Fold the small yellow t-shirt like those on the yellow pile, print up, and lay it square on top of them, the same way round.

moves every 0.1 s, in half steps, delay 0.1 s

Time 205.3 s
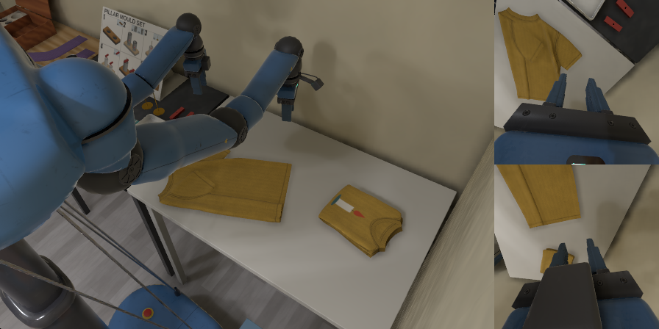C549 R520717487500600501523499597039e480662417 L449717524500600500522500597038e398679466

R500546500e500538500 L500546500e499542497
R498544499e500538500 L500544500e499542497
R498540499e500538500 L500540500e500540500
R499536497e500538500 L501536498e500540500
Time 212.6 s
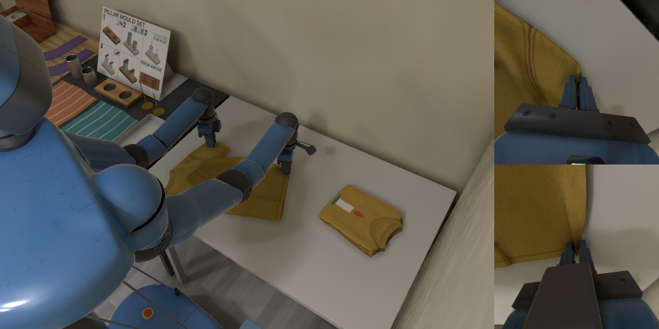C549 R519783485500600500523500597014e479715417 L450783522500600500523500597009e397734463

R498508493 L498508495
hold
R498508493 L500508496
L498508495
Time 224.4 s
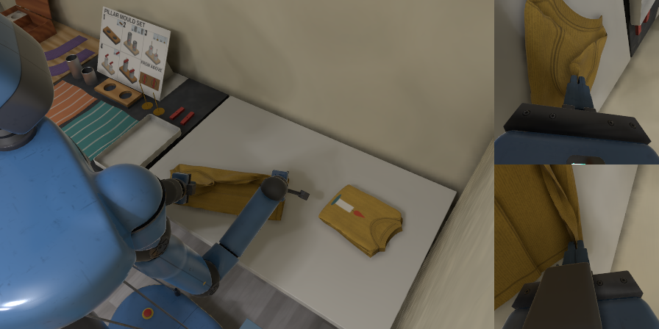C549 R516778469516571568516430570005e456752369 L437774466516571569516430569002e351755420

R499502497502500501500 L499506497
L499504497
hold
hold
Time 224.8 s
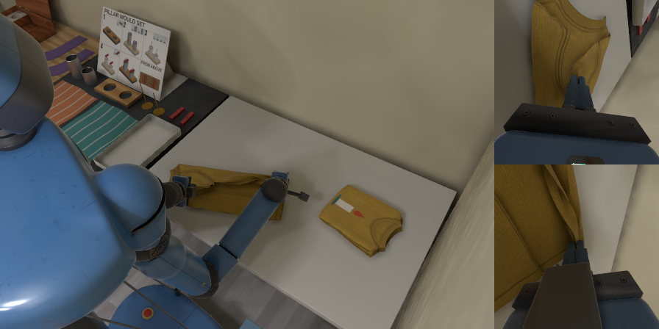C549 R515778468516571569516429569005e455753368 L436776466516571569516429569002e350755420

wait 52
R500498500500500500511 L500498500500500500513
R500496500500500500520 L500496500500500500523
R500494500 L501494498
R500494500500500500528 L501494498500500500529
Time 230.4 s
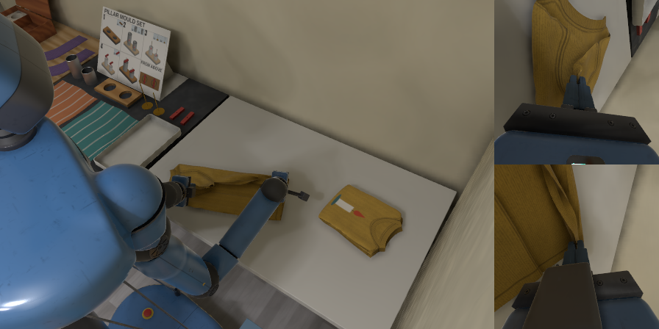C549 R515778468516571569516430569006e455753369 L436775466516571569516430569011e350755420

R501494498 L500492500
R501492498 L498492499
R499492497 L499494497
R499494497 L499496497
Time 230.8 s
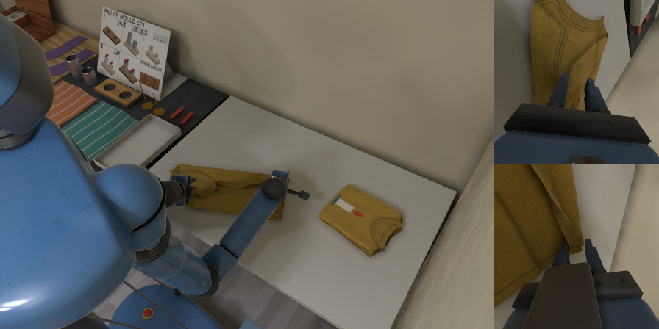C549 R516777468516571569516430569033e455752369 L436774465516571569516430569033e351755420

R498494495 L500492496
R497492492 L499490491
R497490490 L497490490
R498488489 L495490490
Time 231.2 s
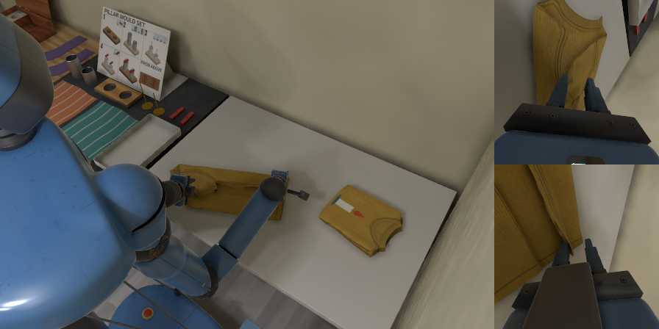C549 R515775467516571569516430569033e455753368 L436772464516571569516430569033e351755420

R496488488 L496488488
R496490488 L498488489
R498488489 L498488489
R497486490 L498486489
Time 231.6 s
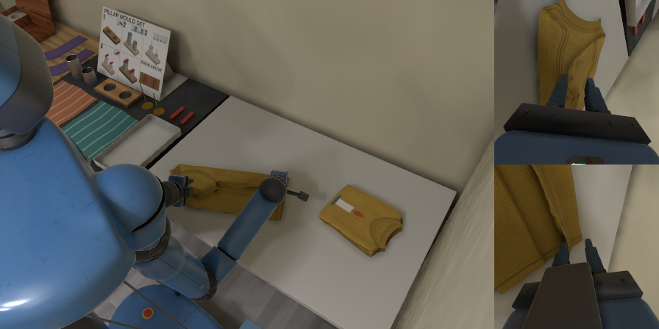C549 R514772464516571569516430569033e454753367 L435770461516571569516430569033e351755420

R497482490 L497482490
R498480493 L498480493
R500474496 L500476496
R501472498 L501472498
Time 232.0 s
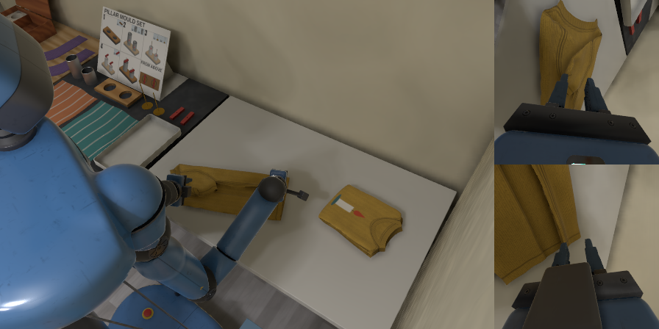C549 R514768462516571569516430569033e454753366 L435766459516571569516430569033e352755420

R500472500 L500472500
R500474500 L498474499
R500484500 L498484499
R500494500
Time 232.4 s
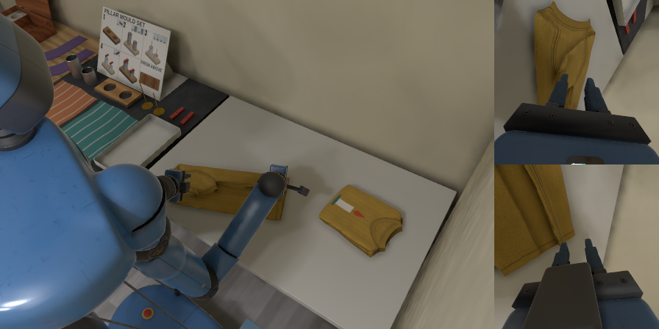C549 R514763462516571569516430569033e455753367 L435760459516571569516430569033e354755420

hold
hold
R498500499500502500500 L506500502500502500500
R499502497499506502500 L509498506499504502500
R500502496498510506500 L512498507500506504500
